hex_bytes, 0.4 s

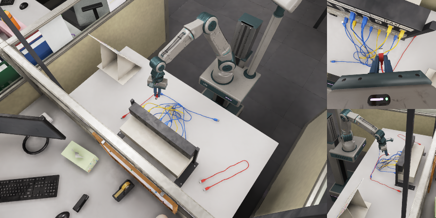R -82 1171 743, -6 97 -24, -96 1 28, 13. Base. Camera 1431, -3 88 48, 100 4 0

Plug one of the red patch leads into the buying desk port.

8D65FC96872D801B53FFF800800800
